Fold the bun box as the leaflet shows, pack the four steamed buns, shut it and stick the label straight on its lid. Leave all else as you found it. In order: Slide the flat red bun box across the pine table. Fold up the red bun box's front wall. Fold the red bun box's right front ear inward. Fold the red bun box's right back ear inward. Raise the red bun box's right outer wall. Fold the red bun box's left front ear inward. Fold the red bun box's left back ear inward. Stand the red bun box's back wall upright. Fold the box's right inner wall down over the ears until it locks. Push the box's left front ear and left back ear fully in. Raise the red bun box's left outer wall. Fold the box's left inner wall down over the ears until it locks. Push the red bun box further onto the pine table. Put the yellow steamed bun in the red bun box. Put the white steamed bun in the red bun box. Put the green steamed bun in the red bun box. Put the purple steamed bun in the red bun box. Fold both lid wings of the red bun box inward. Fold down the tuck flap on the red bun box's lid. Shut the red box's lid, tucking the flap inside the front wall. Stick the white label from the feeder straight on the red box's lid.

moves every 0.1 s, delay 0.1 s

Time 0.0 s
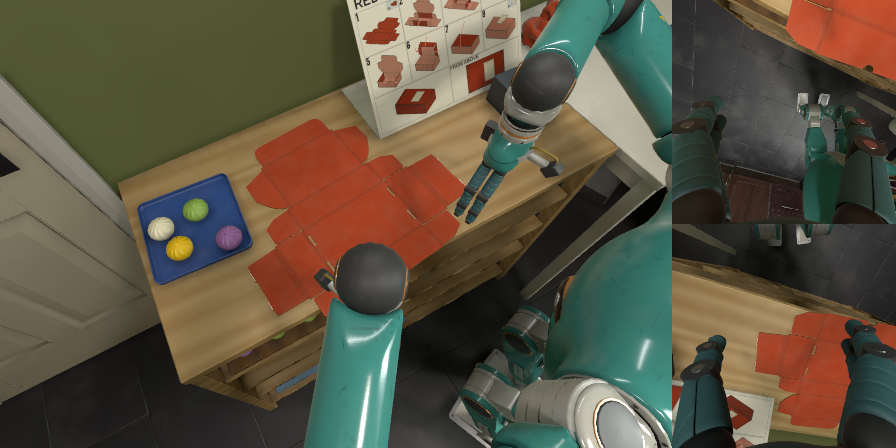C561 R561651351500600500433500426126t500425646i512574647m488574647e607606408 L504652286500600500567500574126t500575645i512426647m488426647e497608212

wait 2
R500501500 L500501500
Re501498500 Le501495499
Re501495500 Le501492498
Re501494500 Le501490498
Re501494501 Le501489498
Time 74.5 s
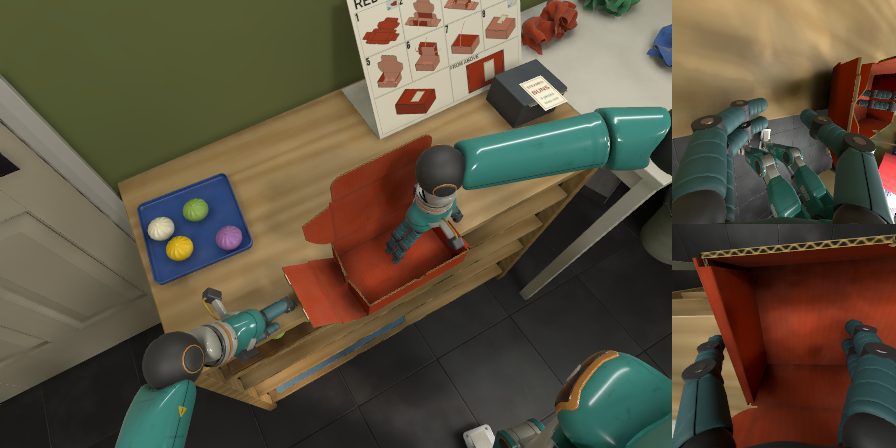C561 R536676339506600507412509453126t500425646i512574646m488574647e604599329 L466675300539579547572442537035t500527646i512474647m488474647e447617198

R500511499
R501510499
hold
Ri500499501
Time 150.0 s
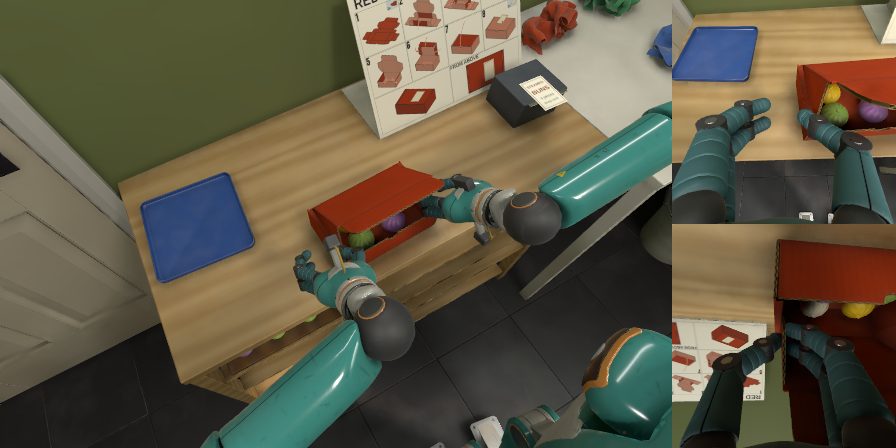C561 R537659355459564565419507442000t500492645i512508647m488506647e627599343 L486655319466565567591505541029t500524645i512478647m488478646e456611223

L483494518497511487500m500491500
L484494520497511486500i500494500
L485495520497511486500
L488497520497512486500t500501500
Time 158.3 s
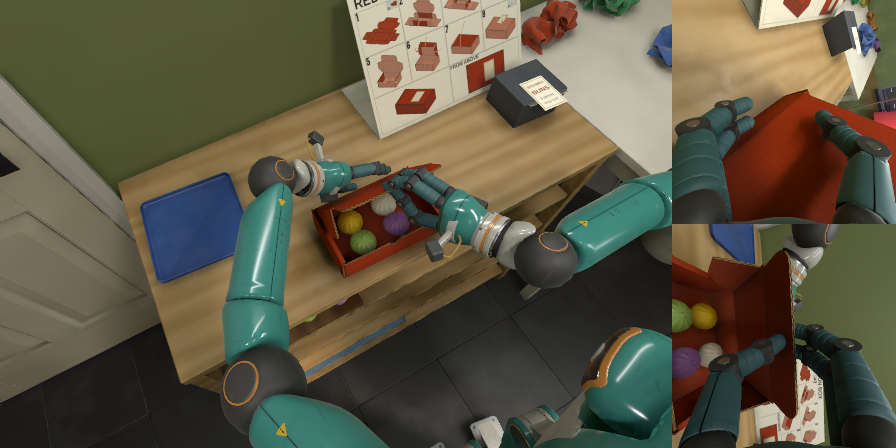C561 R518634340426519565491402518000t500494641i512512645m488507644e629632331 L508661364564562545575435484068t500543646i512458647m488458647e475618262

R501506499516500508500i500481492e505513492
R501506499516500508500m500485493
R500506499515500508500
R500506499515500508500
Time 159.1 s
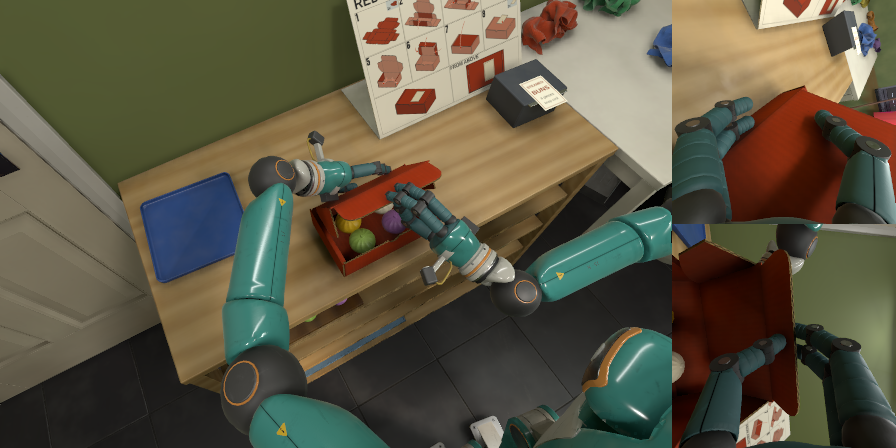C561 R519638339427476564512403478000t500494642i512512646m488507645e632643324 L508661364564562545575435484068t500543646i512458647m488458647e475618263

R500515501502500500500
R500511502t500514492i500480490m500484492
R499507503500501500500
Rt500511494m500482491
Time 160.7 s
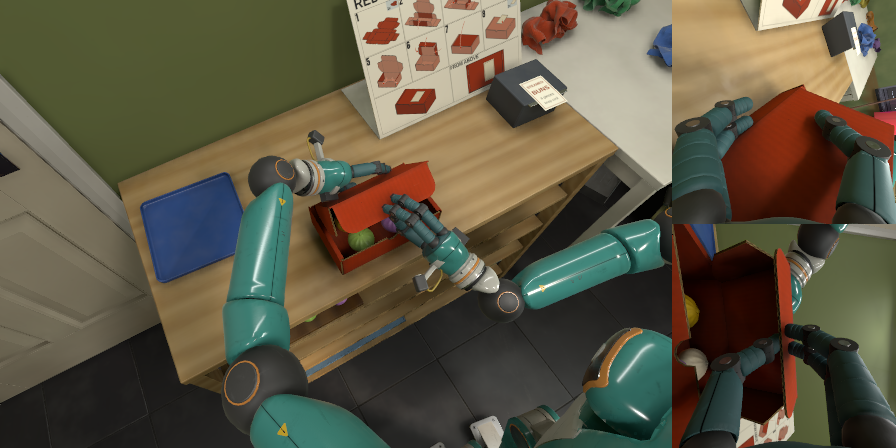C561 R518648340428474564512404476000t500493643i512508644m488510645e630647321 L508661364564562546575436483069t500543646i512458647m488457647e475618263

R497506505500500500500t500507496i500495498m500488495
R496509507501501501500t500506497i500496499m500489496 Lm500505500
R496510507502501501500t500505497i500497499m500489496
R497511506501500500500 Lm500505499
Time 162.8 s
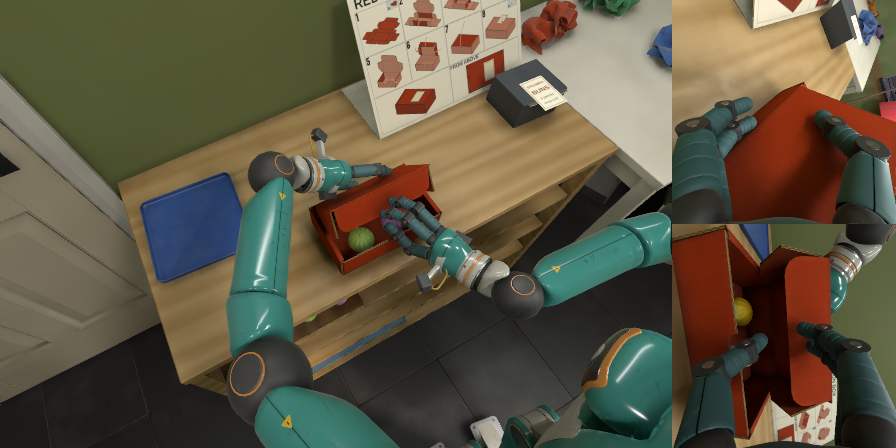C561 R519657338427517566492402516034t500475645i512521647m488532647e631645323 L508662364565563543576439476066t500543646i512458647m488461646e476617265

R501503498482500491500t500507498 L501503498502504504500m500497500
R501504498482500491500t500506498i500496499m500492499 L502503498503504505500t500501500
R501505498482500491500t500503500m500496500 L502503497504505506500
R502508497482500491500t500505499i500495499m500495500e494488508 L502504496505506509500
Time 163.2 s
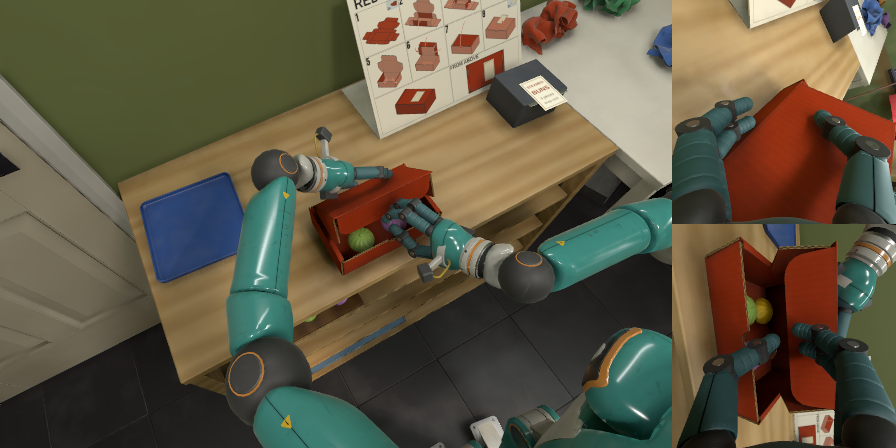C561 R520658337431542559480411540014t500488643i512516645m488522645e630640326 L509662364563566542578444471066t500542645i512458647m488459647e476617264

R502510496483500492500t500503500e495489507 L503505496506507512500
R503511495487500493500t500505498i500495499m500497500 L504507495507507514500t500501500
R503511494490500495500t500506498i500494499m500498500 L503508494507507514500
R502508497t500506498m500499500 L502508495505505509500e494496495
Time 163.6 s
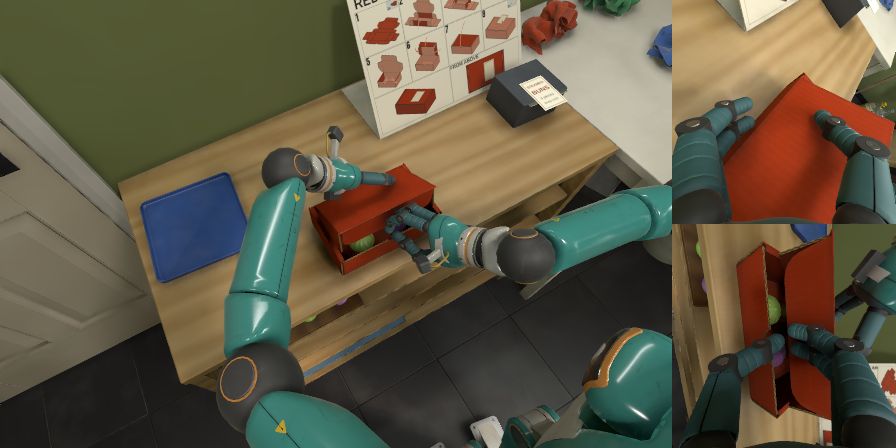C561 R521662334437561548471424558003t500493642i512511644m488514643e628637328 L510662363555571543582460460067t500542645i512458647m488459646e474615263

Ri500496499m500501501 Lt500502500
R499499503499499499500t500503500i500496500m500502502
R499499503 L500506497499501502500
Rt500497502i500500501m500507503 Lt500502501
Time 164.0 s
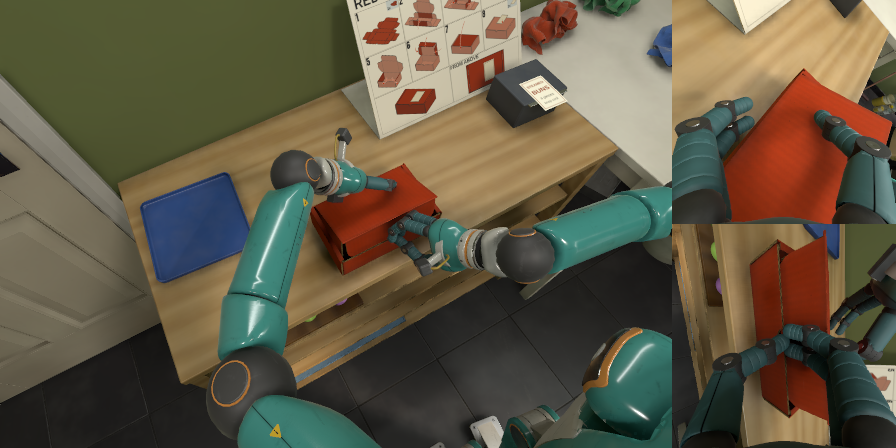C561 R522664333439565545469428562000t500497641i512507644m488507642e628637328 L511663363552573545584468456067t500543645i512458647m488459646e472614262

Rt500491504i500505502m500503503
Rt500491504i500505502m500504504 L500507497500502502500
R500500500m500506505 L501508496501502505500
R501499498m500510506 L502509495503501508500t500501500i500501500m500501500
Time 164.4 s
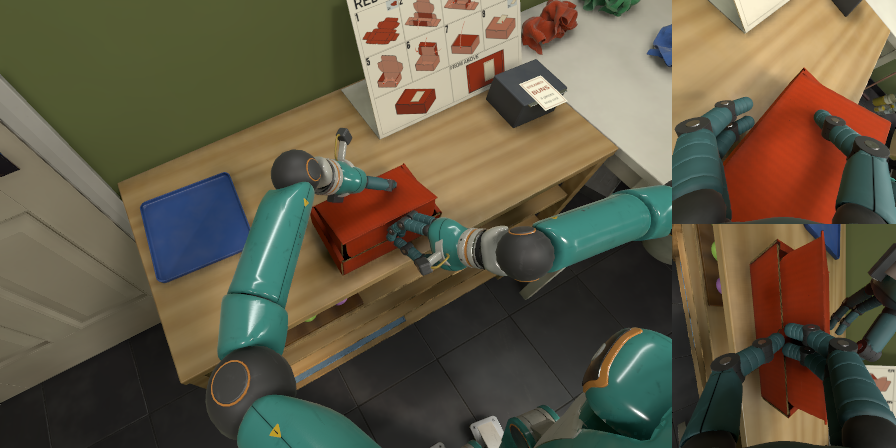C561 R522664333439565545468428562000t500490645i512510646m488504643e628637328 L511663362551573545584468456067t500543646i512458647m488459646e472614262

R506496493m500512505 L502510494505502511500t500501500
R513493491t500497500i500503500m500514504 L502511495507503513500t500500499
R529491495m500512503 L502510496508502513500t500496500i500503500m500503500
R545490503500500500500m500502499e542495508 L502508497508501512500t500492499i500506499m500506499
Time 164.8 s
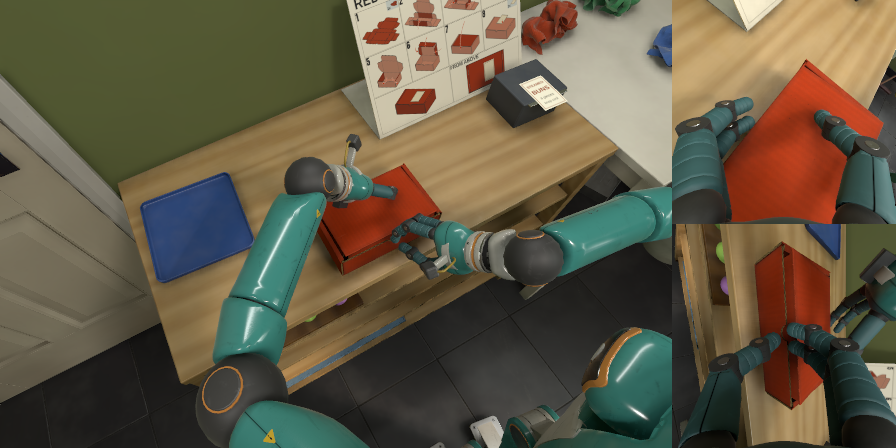C561 R525663330439565545468428562009t500487646i512512646m488514648e630638328 L511665361542576549586483452066t500543645i512459647m488459647e470613259

R550493515501501500500m500497498e551491507 L501506498505501508500t500489499i500507499m500508499
R548498525503502500500m500495498e553490503 Lt500493500i500504500m500505500
R545499530505503501500m500497499e552490499 Lm500506500
R544500531507504501500t500496500i500504500m500502499e550490496 Lt500495500i500499500m500505500
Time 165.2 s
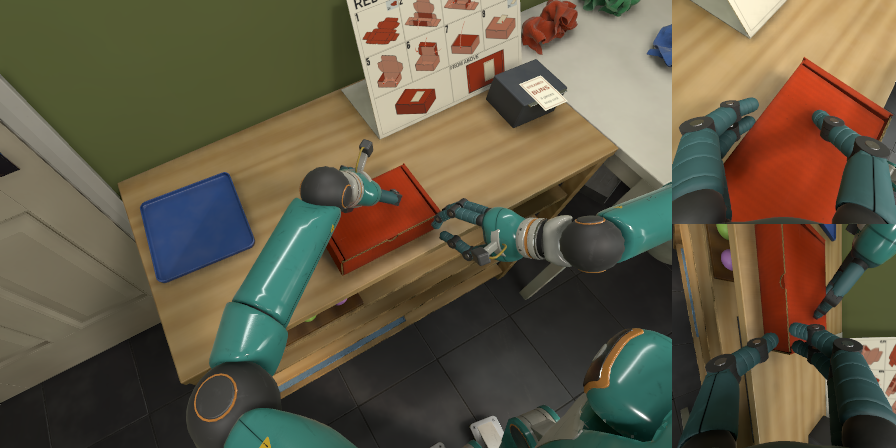C561 R545660336439564547470426560013t500485646i512514646m488516647e650635331 L512665361535576554587495450061t500540645i512465646m488460646e469611257

R543500533509505502500e547491492 Lt500496500i500498500m500504500
R542500535511506502500e544491489 Lt500497500m500503500
R541500536511507502500e540492486 Li500498500
R540500536512507502500e537492485 Lt500498501m500503500
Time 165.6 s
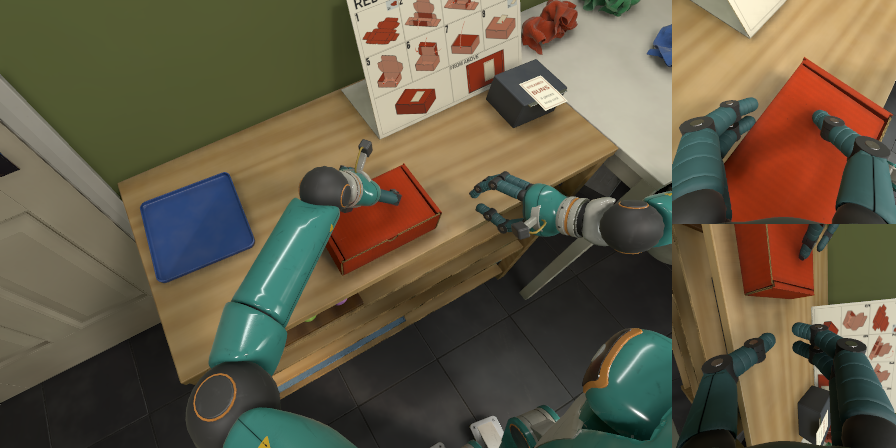C561 R566659353442554561477417551019t500481646i512517646m488517646e675630327 L512665361536576554587495450062t500541645i512464646m488460647e469612257

R540502536512507502500e533493483
R540502537512507502500t500499500i500501500m500501500e530495483 Lm500502500
R540501538512507502500e526496483 Lt500498500i500499500
R539502537512507502500e522498483
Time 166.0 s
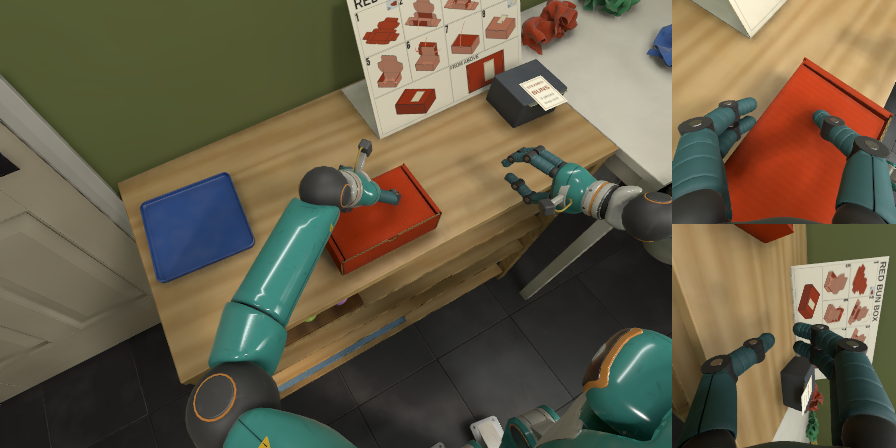C561 R581659368446541573483409539020t500481646i512518646m488518647e686627322 L512665361536576554587495450062t500541645i512463646m488460647e469611257

R539501537512507503500e519498484
R540502537511506502500e517498485
R541503536509505502500e515499486
R541503536508505502500e512500487
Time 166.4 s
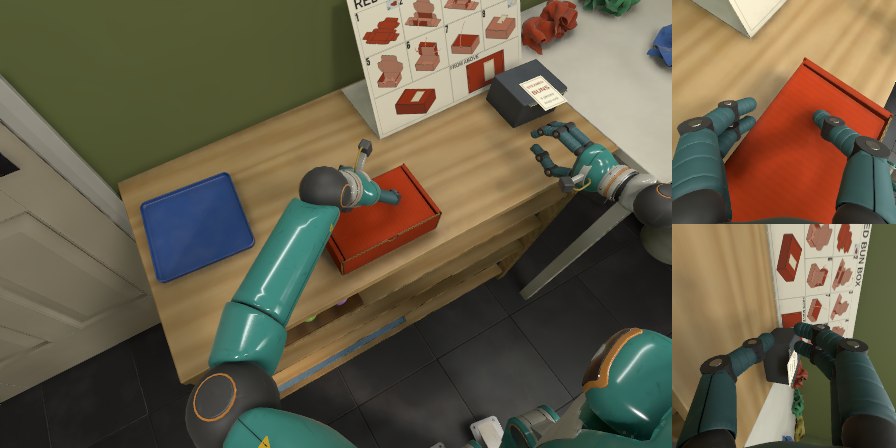C561 R598659384452526584490403524021t500480646i512518646m488519647e695626316 L512665361536576554587495451063t500541645i512462646m488460647e469612258

R541508535507505501500e508504487
R538511532506504501500e505508489
R524510520
R508505507501501500500
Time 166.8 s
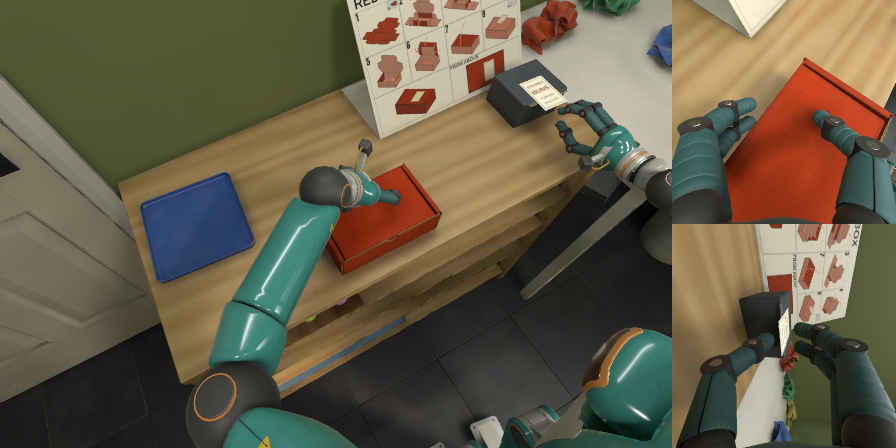C561 R617662401458515589494401514021t500480646i512519646m488519647e700628310 L512665361536576554587495451063t500541645i512462646m488460647e468612258

hold
hold
hold
hold
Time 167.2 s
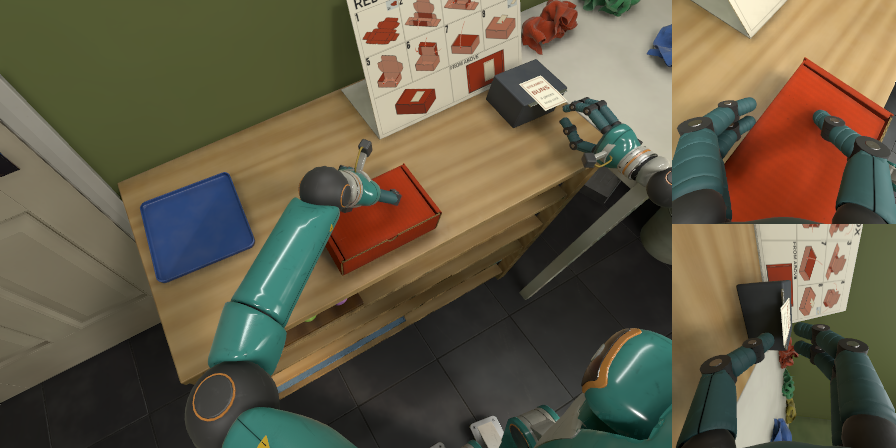C561 R617662401458514590494401513021t500480646i512519646m488519647e699628310 L512665361535576554587495451063t500541645i512462646m488460647e468612258

R499500501
hold
R499501501
R499501501
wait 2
R497503510500501500500t500503499i500499500m500499500 L498502502
R493505519500502500500t500506498i500496499m500496499 L496496504
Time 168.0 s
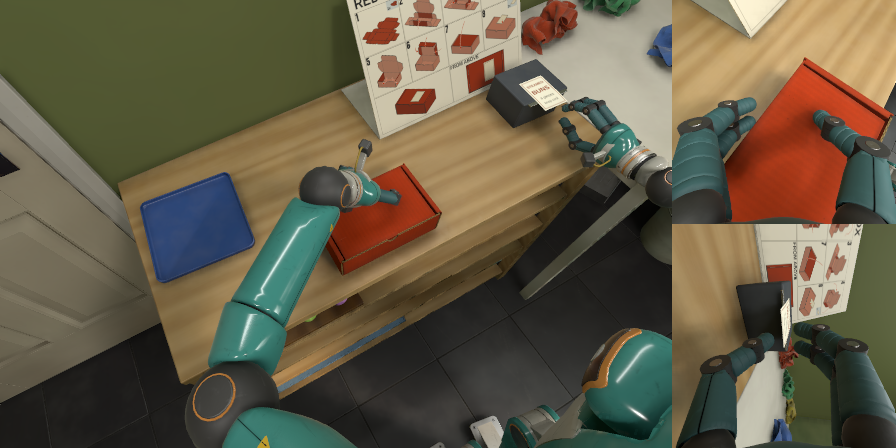C561 R617662402458514590494401513021t500480646i512519646m488519647e698629311 L512665361535576554587495451063t500541645i512462646m488460647e469612258

R492504520t500501500i500500501m500499500 L495490507
R493502516t500503499i500498499m500497499 L496486507t500501500i500497500m500499500
R495502513t500501501i500498501m500498501 L499491503
R496502511t500501500i500498500m500499500
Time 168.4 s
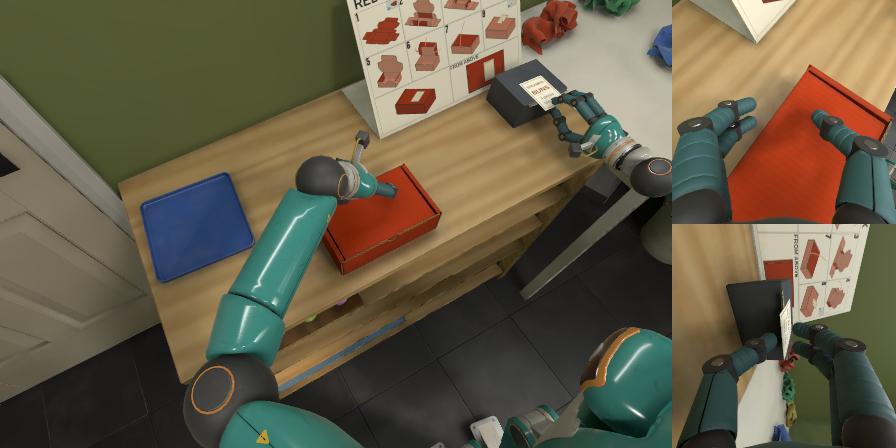C561 R614663409459514590494401513016t500484645i512517646m488516646e694631314 L510662363534577554587496451061t500540645i512462646m488461647e469609259

Rt500506498i500495498m500495498
R499501502500500500500t500501500i500499500m500499500
Rt500504499i500496499m500496499
Rt500501501i500498501m500498501 L500501500
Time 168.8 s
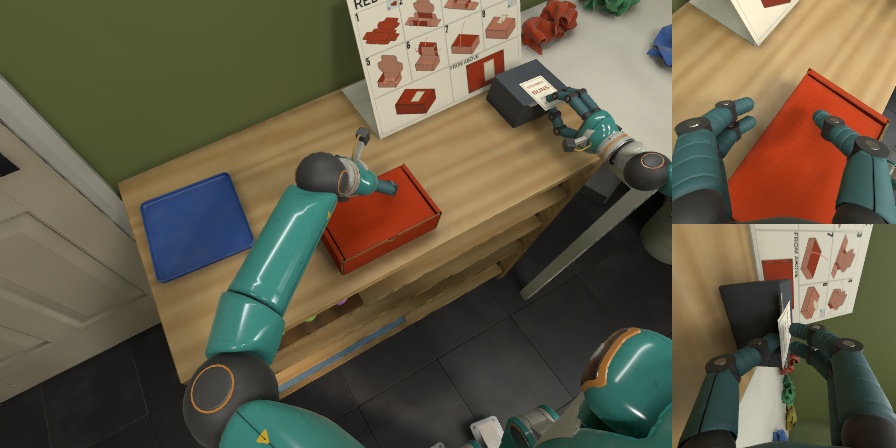C561 R613664412460514590494401513008t500488644i512513645m488513645e691632315 L510661363534577554587496451064t500541645i512460646m488460647e469609259

Rt500502501i500497501m500497501
Rt500502501i500497501m500497501
Rt500503501i500496500m500496500
Rt500504501i500495500m500495500
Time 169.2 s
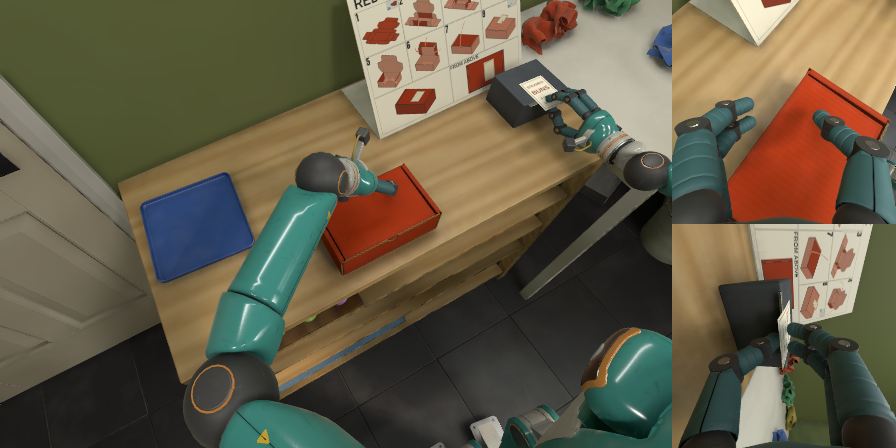C561 R613664412460514590494401513004t500489645i512511647m488511647e691632315 L510661363534577554587496451064t500541645i512460646m488460647e469609259

Rt500504500i500495500m500495500
Rt500503499i500498499m500498499
Rt500507496i500495497m500495497
Rt500512494i500492496m500492496
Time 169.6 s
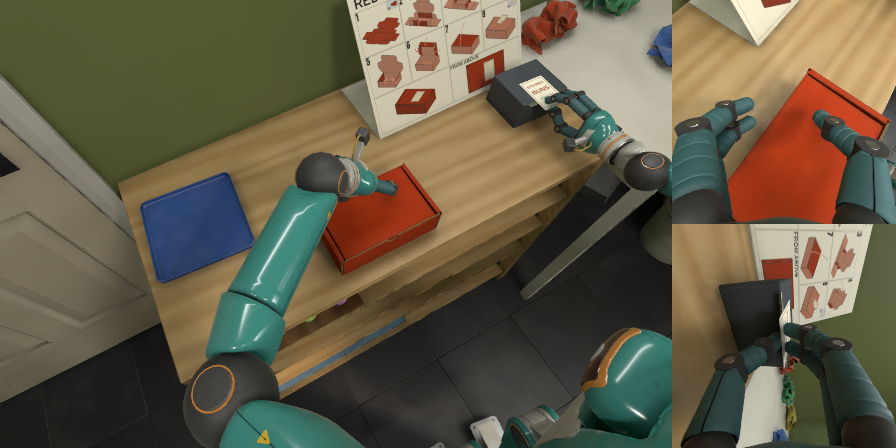C561 R613664412460514590494401513000t500492646i512507647m488507647e691632315 L510661363534577554587496451064t500541645i512460646m488460647e469609259

Rt500511494i500491496m500491496
R500501499t500511494i500491496m500490496
hold
R500500499t500508496i500493497m500492497 L499500500499499501500t500496500i500504500m500504500
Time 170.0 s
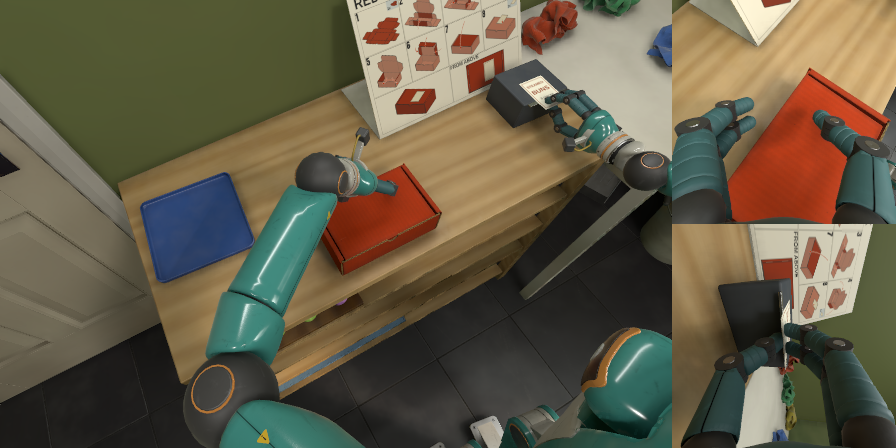C561 R613664412460514590494401513000t500494645i512507646m488507646e691632315 L510661363534577554587496451064t500541645i512460646m488460647e469609259

R501493497t500503499i500498499m500497499e504491502 L497497496496497502500t500497500i500502500m500502500
R501484495t500499500i500501500m500501500e508484503 L495494492492495503500t500493500i500505500m500505500
R497475491t500498500i500502500m500503500e509481504 L493492491490493503500t500495500i500505500m500505500
R490471489t500496500i500503500m500504500e506482506 L493494491490493503500t500492500i500509500m500509500
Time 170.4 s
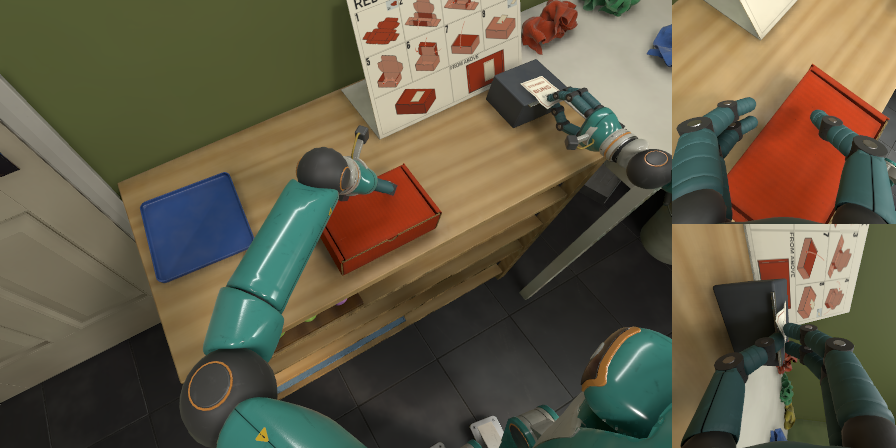C561 R613660412460514590494401513000t500493645i512507646m488507646e693629316 L509660362530581551589496455058t500537645i512462646m488463647e469606260

R481476485t500495500i500505500m500505500e500488507 L493494491490493504500t500490500i500512500m500511500
R474485480t500493500i500506500m500505500e495496507 L493493491490493504500t500497500i500502500m500503500
R468491473499499500500t500493500m500504500 L493493491490493503500t500498500i500502500m500503500
R464493468498499499500t500494500 L492494491490493503500t500492500i500508500m500509500
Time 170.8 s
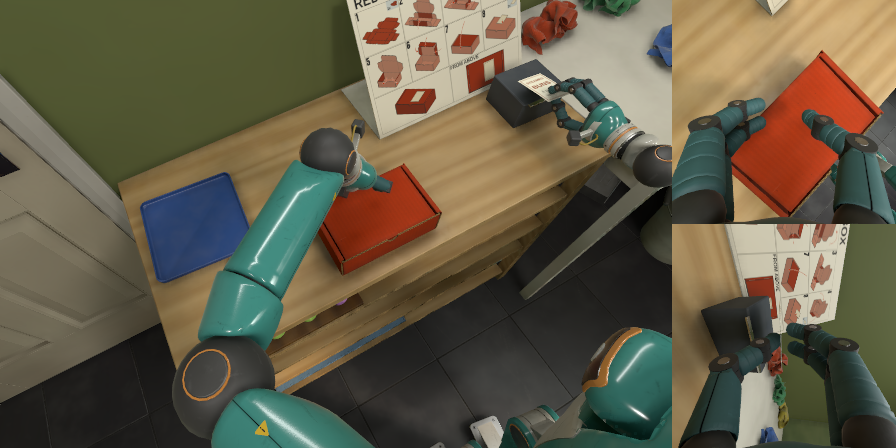C561 R604650403460514590494401513009t500486645i512513646m488513646e692625319 L505657357520590539594494467040t500529645i512471646m488472647e469599263

R461493465498499499500t500496500 L492493491490493504500t500488500i500511500m500513500
R460494465499498499500e479513508 L493493491490493503500t500495500i500505500m500506500
R460495465499498499500e476514509 L493494491490493503500t500495500i500505500m500506499
R460495466498499499500t500500501e472517509 L494494492491494503500t500495500i500505500m500506499
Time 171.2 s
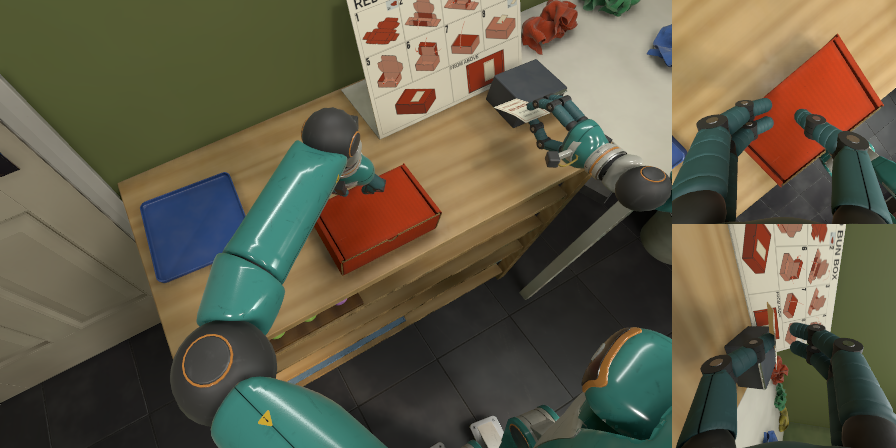C561 R590648389458517589492401515015t500482645i512514646m488514646e686629321 L502654353513595528597493476022t500520645i512479646m488482647e470596264

R459497467497499499500e467520508 L496497495494496502500
R458497468498498500500t500501500e463519507 Lt500495500i500505500m500505500
R457498468498498500500t500502500e460519505 Lt500495500i500505500m500504500
R457498470498499499500t500502500e456518504 Lt500495500i500505500m500504500
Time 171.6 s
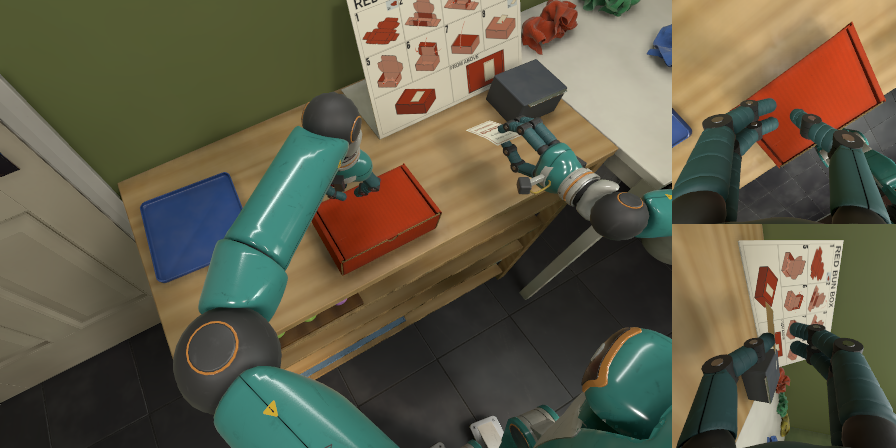C561 R572647374457521588491402518016t500482646i512514646m488514646e672636324 L500652350509597520598494483012t500515645i512484646m488487646e471593266

R456498472498499499500t500502500e452516503 Lt500495500i500505500m500504500
R454499474498499499500e450513501 Lt500495500i500505500m500504500
R453499475498499499500t500501500e448511499 Lt500495500i500505500m500504500
R453499476498499499500t500501500e447507496 Li500505500m500504500
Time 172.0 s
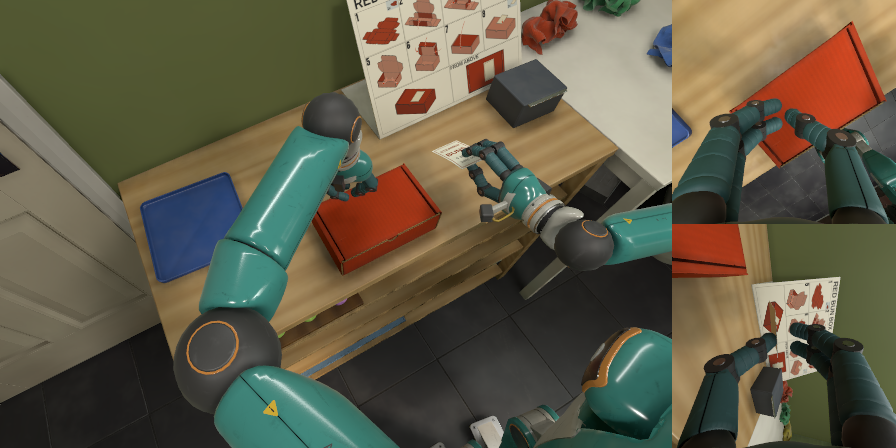C561 R553647361456524586489403521013t500484646i512514646m488514646e652644325 L500653350509597520598494483001t500509645i512490647m488492646e471593266

R453502477497500499500e447505493 Lt500499500i500501500m500501500
R452501478497500499500e447502491 Lt500495498i500504499m500503499
R451503478497500498500e448500488 Lt500491496i500507497m500507497
R455503480497500498500e453497487 Lt500488494i500509496m500510496
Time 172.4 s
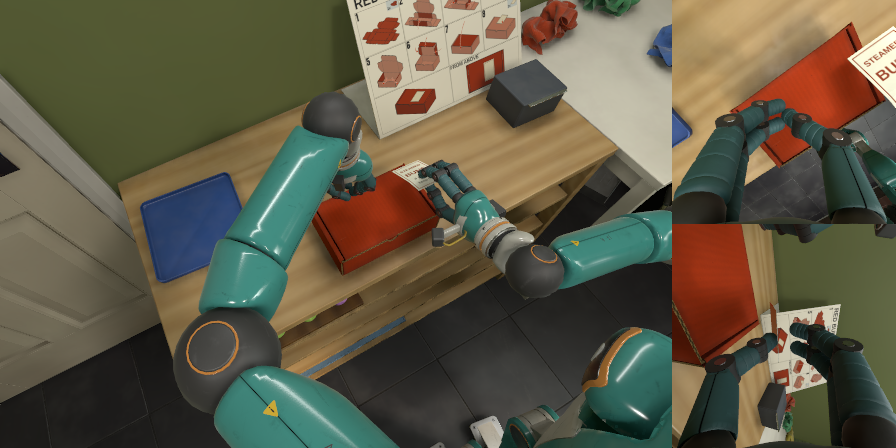C561 R533647351456528585487404525012t500485646i512514646m488514646e629646321 L500652350509597521598494483000t500505645i512494647m488494646e471593266

R472501487 Lt500491496i500507497m500507497
Lt500498500i500501500m500501500
Lt500499500
R501500501 Lt500499500i500501500
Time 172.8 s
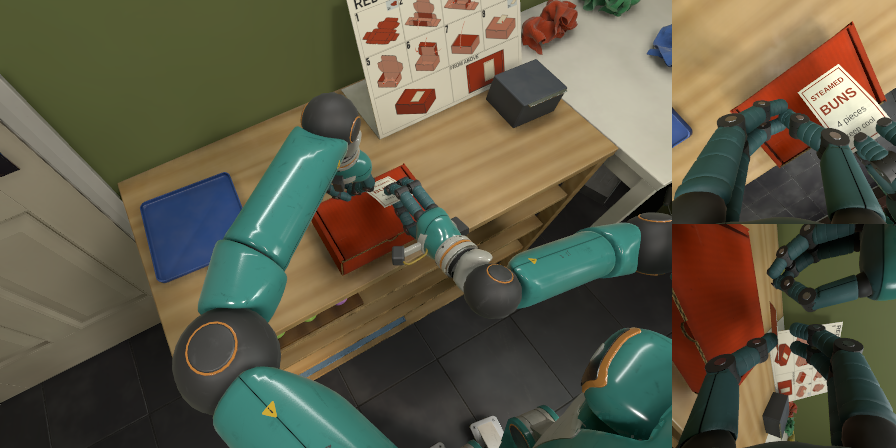C561 R521648345457531585486405527012t500485646i512514646m488514646e615645317 L500652350509597521598494483000t500503645i512495646m488495646e471593266

Lt500499499
Rt500499500
hold
hold
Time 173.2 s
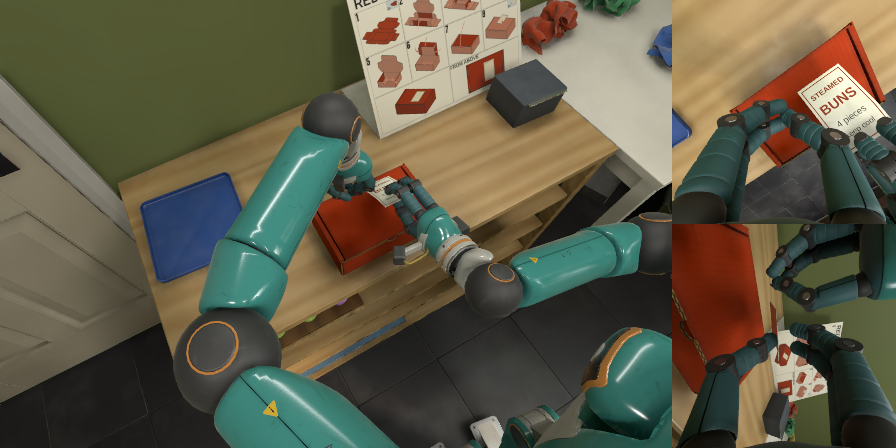C561 R521648345456531585486405527013t500485646i512514646m488514646e615645317 L500652350509597521598494483000t500504645i512495647m488495646e471593266

Lm500502499
hold
hold
Lt500498499
hold
hold
Li500502499
Rt500501499
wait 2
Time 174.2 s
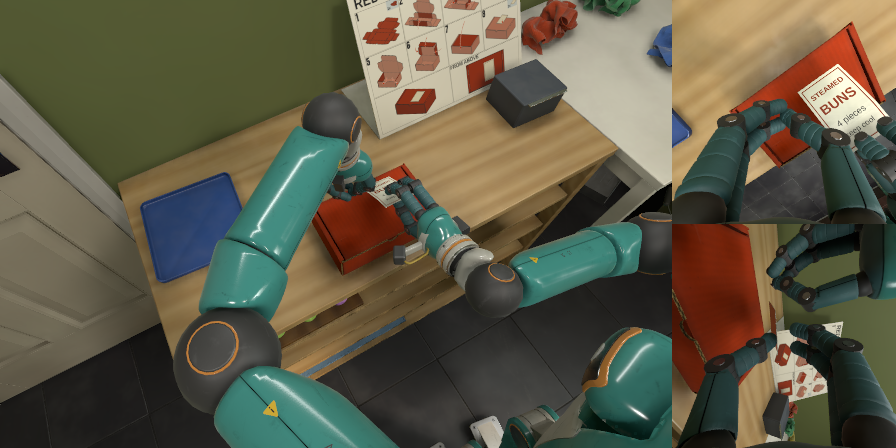C561 R521648345456531585486405527013t500484645i512514646m488514646e616645317 L500652350509597521598494483000t500504645i512495646m488495646e471593266

hold
hold
Rt500500501
Rt500499501
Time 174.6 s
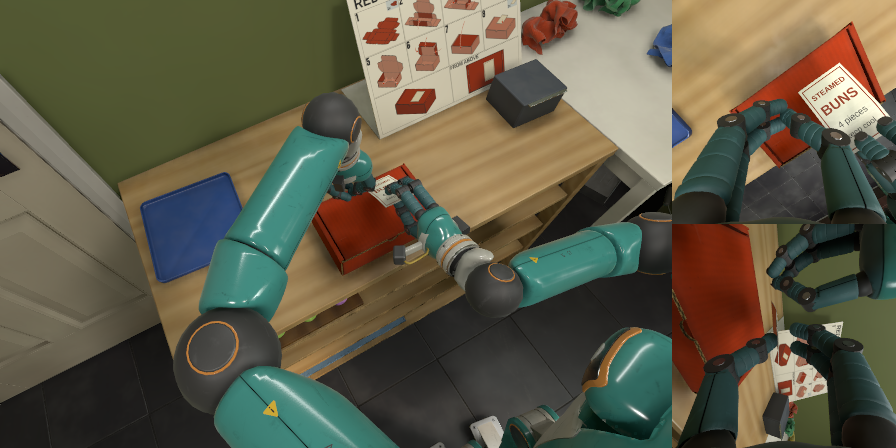C561 R521648345456531585486405527012t500485645i512514646m488514646e616645317 L500652350509597521598494483000t500504645i512495646m488495646e471593266

hold
hold
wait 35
Rt500500499
hold
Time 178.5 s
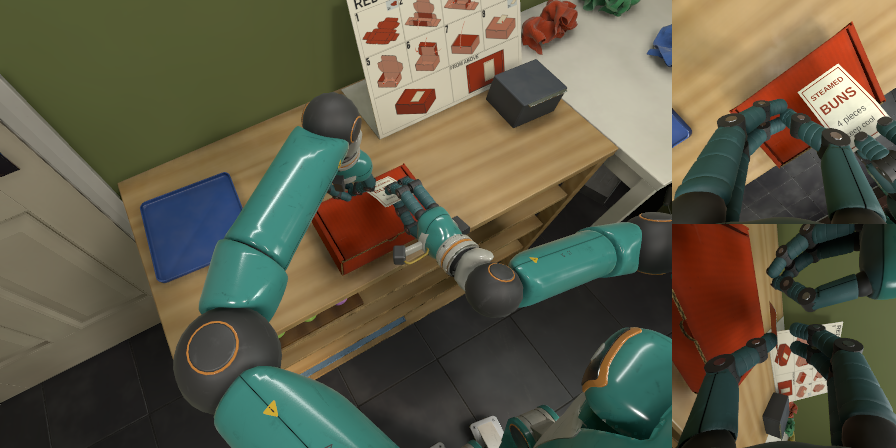C561 R521648345456531585486405527013t500484645i512514646m488514646e616645317 L500652350509597521598494483000t500504645i512495646m488495646e471593266

R499502501 L503501501499498500500
R497508502 L508502505497491501500
R495513502500501500500 L513504508495485501500
R495514502t500500501 L515505508494483501500
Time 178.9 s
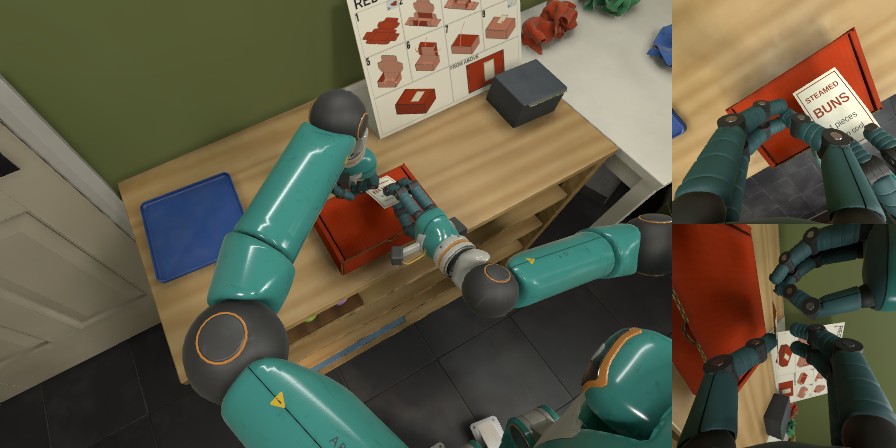C561 R520650345457531585486405527013t500484645i512514646m488514646e615645317 L503653352507598518599495491000t500504645i512495646m488495646e473593268

R497513502501501500500 L514506508494482501500
R498511501500501499500 L513507507494482501500
R498509500497501498500 L512508506494482501500
R500507500493501496500 L511508505494483501500
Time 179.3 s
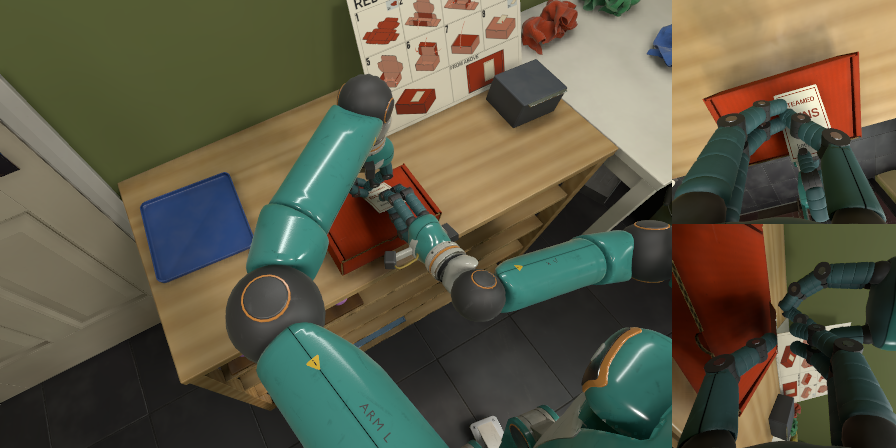C561 R519655346459531585485405528013t500484646i512514646m488514646e614647314 L508656355502599510598496518000t500504645i512495646m488495646e481594277

R501505499488500494500 L511508504494484500500
R501502498485500493500e493493504 L509508503495486500500
R501501498485500493500 L507509502496488501500
R500501498487499494500 L505511501498492501500
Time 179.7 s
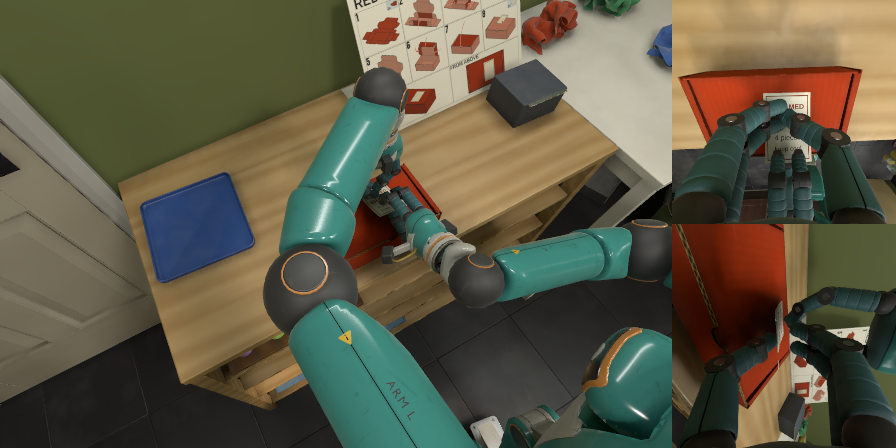C561 R519658345463550578477413544013t500484646i512514646m488514646e612646314 L513660356500600502591499541000t500504645i512495646m488495646e489595283

R500502499490499495500 L503513500499496500500
R500501499494500497500 L500515500
R500500500 L500514500
Rt500501500 L500509500t500497499i500502499m500503499
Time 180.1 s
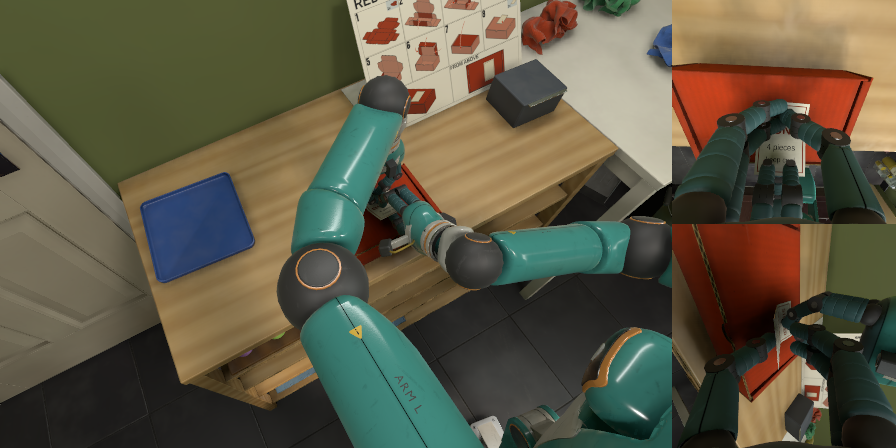C561 R519658345466561571472421554014t500484646i512514646m488514646e610644315 L514664356500600500589500546000t500504645i512496646m488496646e492598284

Lt500493497i500506498m500507498
Lt500489495i500509497m500510496
Rt500501499
Li500508497
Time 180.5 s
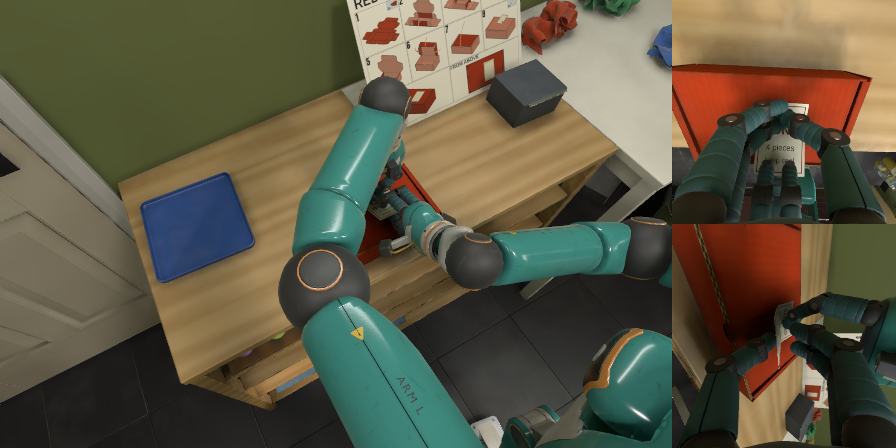C561 R519659344466561571472421554013t500484646i512514646m488514646e609644315 L514664356500600501589499546000t500503644i512496645m488497646e492598284

hold
R500498501
hold
hold
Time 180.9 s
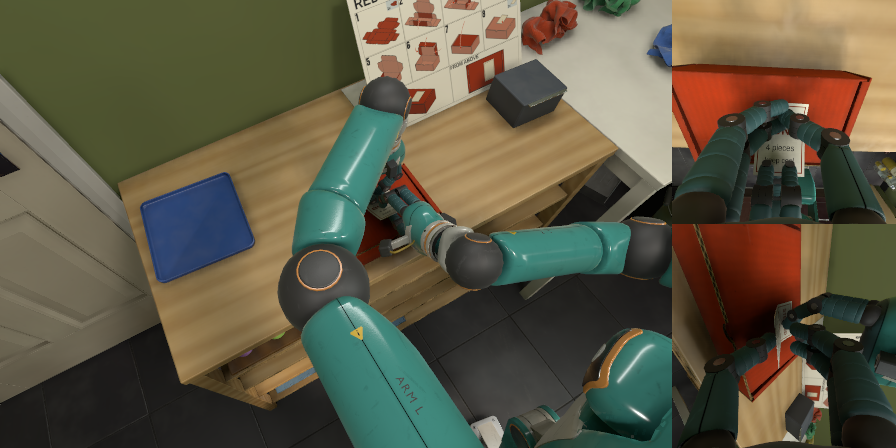C561 R519658344466561571472421554013t500484646i512514646m488514646e609644315 L514664356500600501589499546000t500503644i512497645m488497646e492598284

R500499501
hold
Ri500498500m500498500
Ri500496500m500496500 L498501499
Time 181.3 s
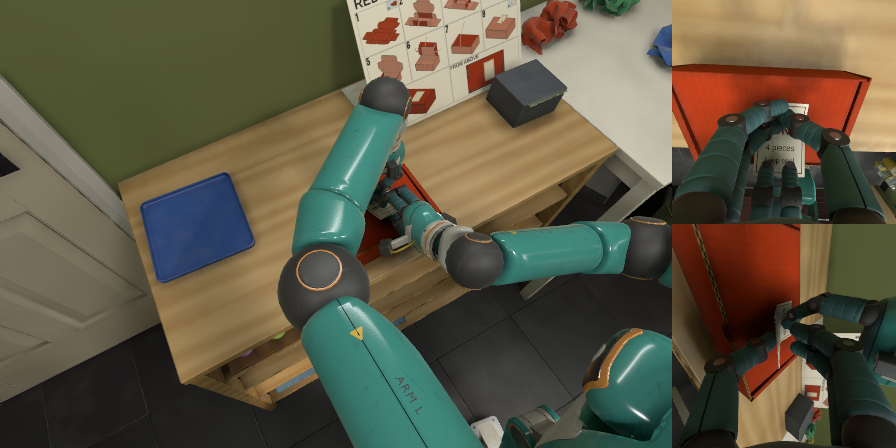C561 R519658345466561571472421554013t500484645i512514646m488514646e609644315 L514664356500600501589499546000t500503644i512497645m488497646e492598284

Rt500501500m500496500 L496492498
R500499501t500499500i500496500m500495500 L494490497500502499500t500491496i500506497m500507497
Rt500499500i500496500m500495500 L493492497502505498500t500493497i500505498m500506498
Ri500496500m500495500 L492498496504509496500t500494497m500505498
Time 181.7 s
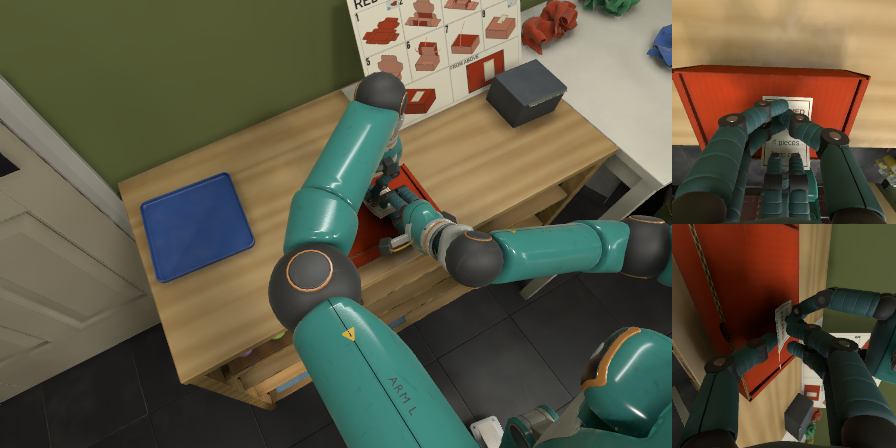C561 R519658345466561571472421554008t500484645i512509646m488509647e609644315 L512661355501600502590498543000t500503644i512497646m488497646e489596282

Ri500496500m500495500 L490500497506513494500i500504498
Ri500501500m500499500 L489501497507515493500t500495498m500504498
Rt500504499i500498499m500498499 L489501497507516493500i500504498
Rt500509497i500495498m500496497 L490501497507516493500
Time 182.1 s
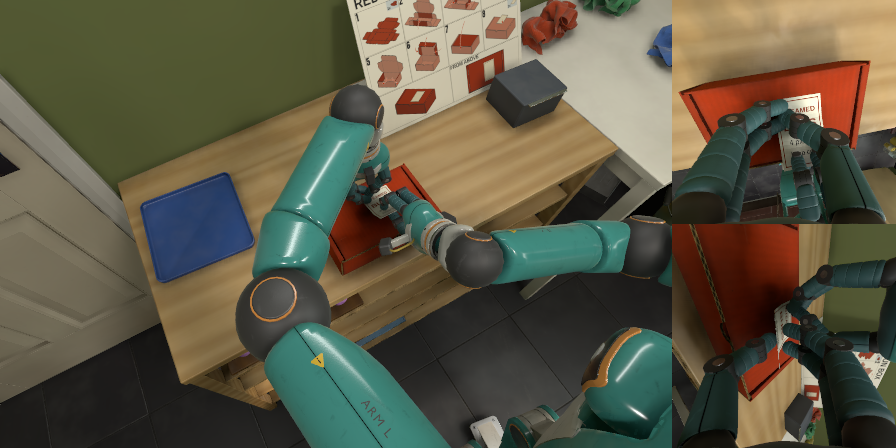C561 R519658345466561571472421554005t500484645i512507646m488505647e609644315 L508661354510599509596488525000t500503645i512496646m488496646e482598277

Rt500512495i500492496m500492496 L490501497507515493500t500499500i500501500m500501500
Rm500494497 L489502497507515493500t500501500i500499500
Rt500508496i500493497m500493497 L489501497507516492500i500500501m500501500
Rt500508497 L489501496507516493500i500501500
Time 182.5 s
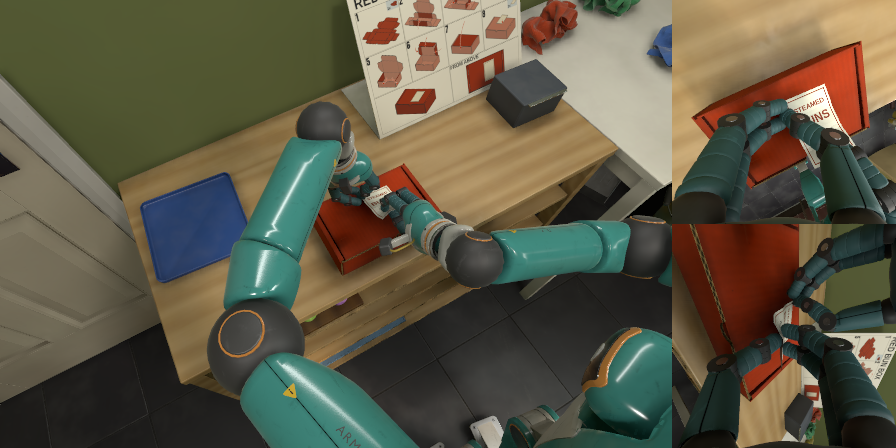C561 R519658345466561571472421554000t500490643i512504645m488503645e609644315 L504661353523596516597476501000t500504645i512495646m488496647e476600270

L488501497507515493500t500499499m500501499
L488501496506512494500
L488502496504509496500
Rt500508497 L490508496502505498500t500498499i500501499m500502499
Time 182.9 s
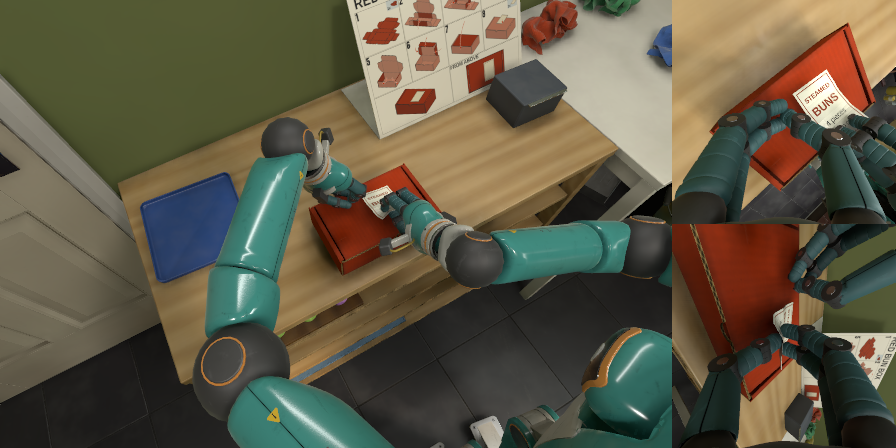C561 R519658345466561571472421554000t500490643i512504645m488502645e610644315 L498662351536591520592468477000t500504645i512496647m488496646e472604265

L492514496500502499500
R500497502505500502500 L495513497i500501499
R499493503511500505500i500493497 Lt500497499i500502499
R499490502515500507500m500493497 Lt500497499
